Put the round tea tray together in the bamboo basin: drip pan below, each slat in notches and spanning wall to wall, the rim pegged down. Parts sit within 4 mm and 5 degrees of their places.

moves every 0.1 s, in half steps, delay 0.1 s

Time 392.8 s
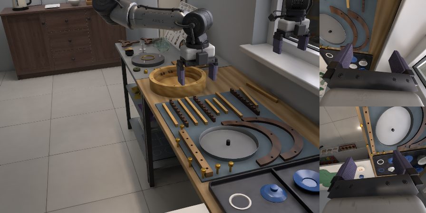C528 R528600481500600500595500530094e458547523 L616594532500600500595500530094e636545611

hold
B500500497
B501500489
B502500479
B503500468
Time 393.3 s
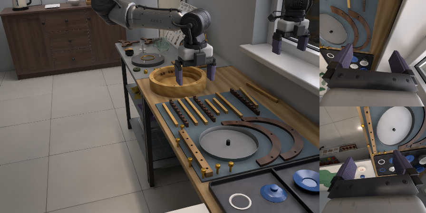C528 R524600480500600500596500527094e455547525 L614595528500600500596500527094e635545607

B504500457
B505500447
B506501439
B507501433
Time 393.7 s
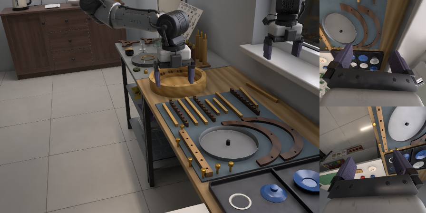C528 R503600477500600500599500512094e442547531 L600595511500600500599500512094e633545586

B507501427
B507502423
B507502420
B508502419
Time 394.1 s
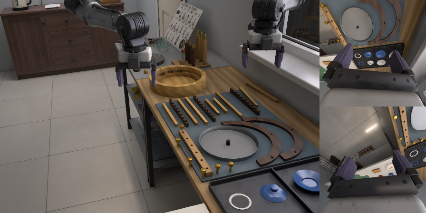C528 R473600479500600500599500490094e426547545 L574595490500600500599500490094e623545556

B508503419
B507504420
B506504424
B506504429
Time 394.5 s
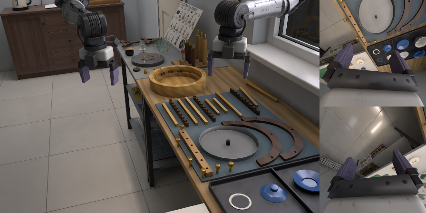C528 R443600487500600500594500467094e412547563 L544595475500600500594500467094e607545527

B505504435
B504503442
B503503451
B503503461
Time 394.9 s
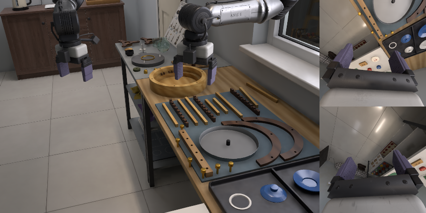C528 R423600499500600500587500451094e406547578 L520595469500600500587500451094e591545509

B502502471
B501501482
B500500492
hold
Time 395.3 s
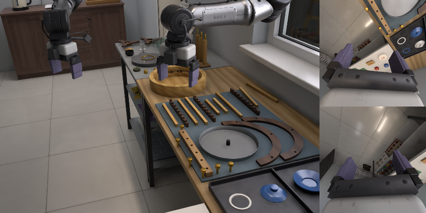C528 R416600503500600500584500446094e405547584 L512595468500600500584500446094e585545504

hold
hold
R500508500e500510500 L500508500e500508500
R500524500e500524500 L500524500e500524500
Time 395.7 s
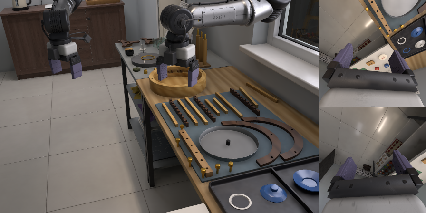C528 R417600503500600500584500446094e405547584 L512595468500600500584500446094e585545504

R501542502e500538500 L500540500e500538500
R500550500e502544499 L501552502e499546503
R500552500e503546501 L500552500e499546503
R500546500e503544501 L500546500e498544501
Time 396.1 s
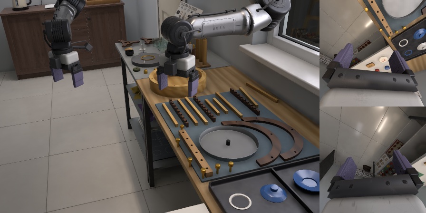C528 R417611503500600500584500446094e405556584 L512605468500600500584500446094e585554504

R500542500e500542500 L499540498e500540500
R499538498e500540500 L500540500e500542500
R500538500e498540501 L500538500e500540500
R500530500e496538501 L500530500e501538497
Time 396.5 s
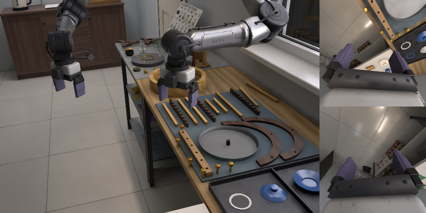C528 R417619503500600500584500446094e405565584 L512614468500600500584500446094e585563504

R500516500e496526500 L500516500e500524496
hold
hold
hold
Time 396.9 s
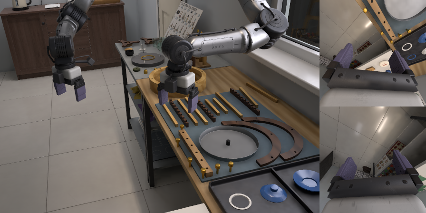C528 R417621503500600500584500446094e404568584 L512616468500600500584500446094e585566504

hold
L504500505500508500500
L511498511500516500500
L520496518498526501500
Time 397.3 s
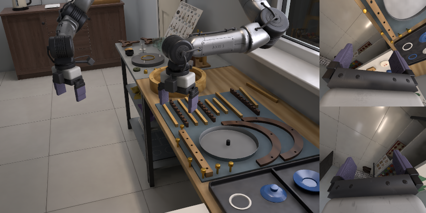C528 R417621503500600500584500446094e405568584 L513616469500600500581500441094e587565504

L526494522499534503500
L529492523499538503500
L528492526498538501500
L528494526498538501500
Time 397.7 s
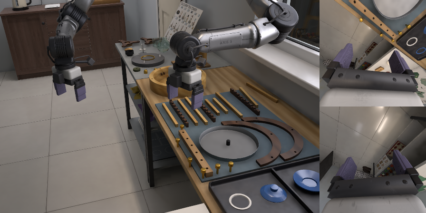C528 R417621503500600500584500446094e405568584 L519614474499600499563500422094e595561505

L528494526499540503500
L529492525499540503500
L530492527499540503500
L528492526501538502500
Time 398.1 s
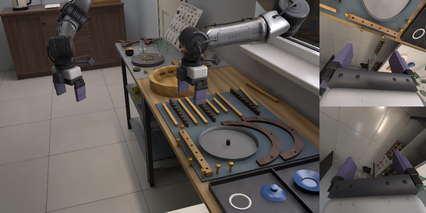C528 R417621503500600500584500446094e405568584 L525612479496600498537500407094e603555506

L528492526501538502500
L528492526501540502500
L530492527499540503500
L528494527501538502500
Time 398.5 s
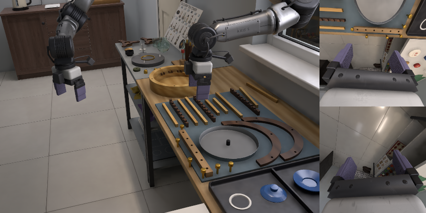C528 R417621503500600500584500446094e405568584 L531611485495600499509500400094e610549507

L528494527501538502500
L528492526501538502500
L529492525501540502500
L528492526501540504500
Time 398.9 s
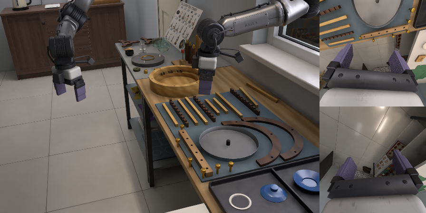C528 R417621503500600500584500446094e405568584 L537609491493600501480500402094e617542509

L528492526501538504500
L528492527501538502500
L530492527501540502500
L529492525501540502500
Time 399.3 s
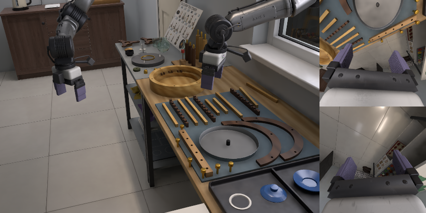C528 R417621503500600500584500446094e405568584 L543607496492600504452500412094e622533510

L530492527503538501500
L528494527503538501500
L528494527503540503500
L529492525503540501500
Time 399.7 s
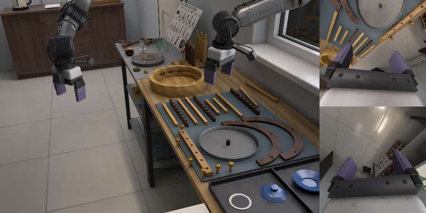C528 R417621503500600500584500446094e405568584 L549606502492599508429500430094e626526511

L530492527503538501500
L528492527503538501500
L528492527503538501500
L526492522501534502500
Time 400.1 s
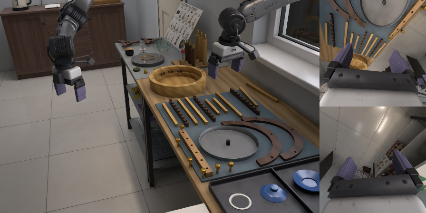C528 R417621503500600500584500446094e405568584 L555604508494599511412500453094e628518513

L523494519501530502500
L517496515503522501500
L510498509502514499500
L506500504
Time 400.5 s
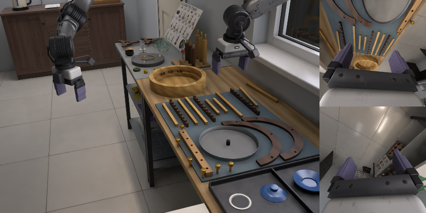C528 R417621503500600500584500446094e405568584 L559603511496599513405500468094e629513513

L503500503500504500500
hold
hold
hold
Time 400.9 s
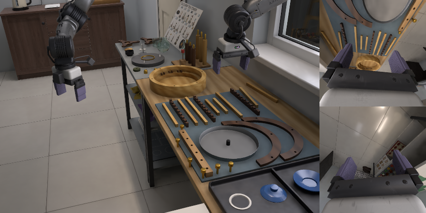C528 R417621503500600500584500446094e405568584 L559603511496599513405500470094e629513513

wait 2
L500518489497500499460
L497540477497500499460
L497566465495500498460
L496584452492500497500
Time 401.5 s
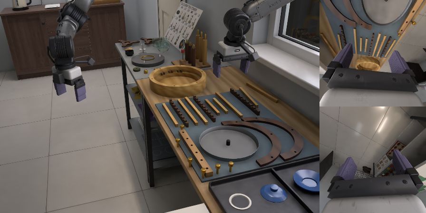C528 R417621503500600500584500446094e405568584 L559609508496599512405500470093e628520513

L495594446490500497460
L495596444490500497465
L495596444490500497500
L495594446490500497500
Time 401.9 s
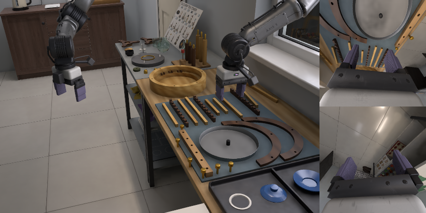C528 R417621503500600500584500446094e405568584 L558629497499600506405501470057e622538513

L496582452491500499500
L496564463493500499500
L498540475
L498522486497500499500
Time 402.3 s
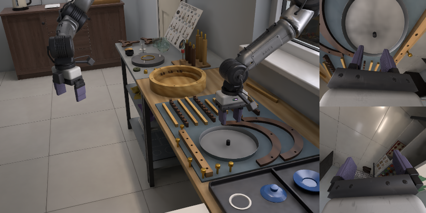C528 R417621503500600500584500446094e405568584 L557645488500600501405500470045e616549513

hold
L499502498
L499500498498500501500
hold
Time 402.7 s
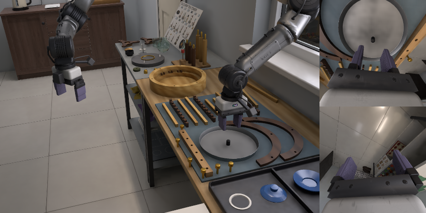C528 R417621503500600500584500446094e405568584 L557647486500600501405500470045e616550513

hold
hold
L500518500
L498540501
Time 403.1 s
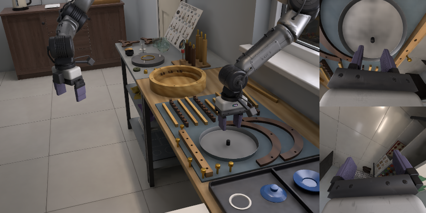C528 R417621503500600500584500446094e405568584 L557648486500600500405500470045e615551513

L499560503
L498568501
L500560500
L500544500
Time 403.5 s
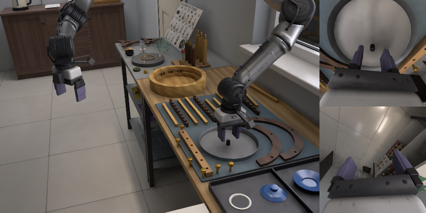C528 R417621503500600500584500446094e405568584 L557661486500600500405500470045e610559515

L502522499
hold
L502500499
L500500500500500500460
L500500500500500500460
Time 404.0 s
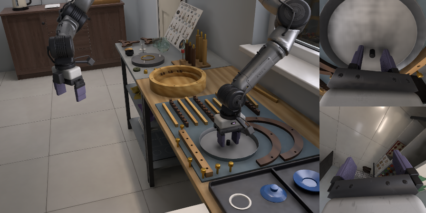C528 R417621503500600500584500446094e405568584 L557664486500600500405500470045e608561516

L500500500500500500460
L500500500500500500461
hold
L500500500
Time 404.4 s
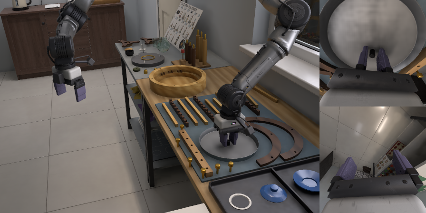C528 R417621503500600500584500446094e405568584 L557664486500600500405500470016e608561516

hold
hold
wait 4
L500478500
L499452503
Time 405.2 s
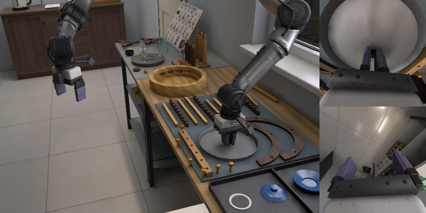C528 R417621503500600500584500446094e405568584 L557664487500600500405500470013e609560516

L496424512
L491410532
L482422563
L473448588
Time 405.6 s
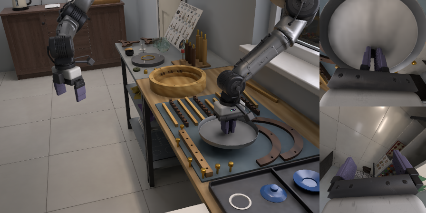C528 R417621503500600500584500446094e405568584 L556648491500600500405500470013e617550515

L467474606
L467490610
L468498612
L466500613
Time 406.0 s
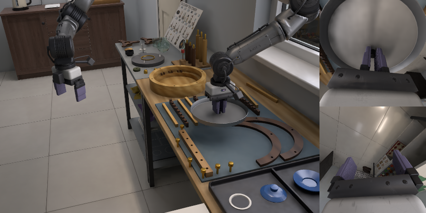C528 R417621503500600500584500446094e405568584 L549643513500600500405500470013e618554519

L467500610
L467500610
L468500612
L466500615
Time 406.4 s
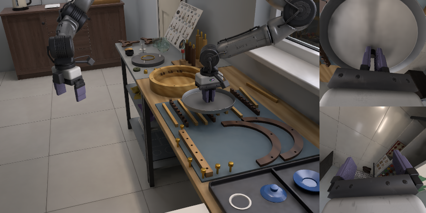C528 R417621503500600500584500446094e405568584 L542643537500600500405500470013e615564528

L468500612
L467500610
L467498610
L468498612
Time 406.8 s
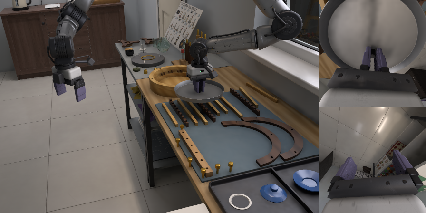C528 R417621503500600500584500446094e405568584 L535643561500600500405500470013e610576540

L468498612
L467500610
L467500610
L469498611
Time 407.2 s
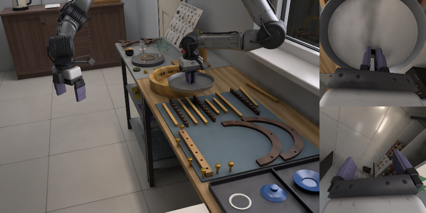C528 R417621503500600500584500446094e405568584 L528643584500600500405500470013e602586556

L469498611
L468498612
L468498612502498499500
L468500608
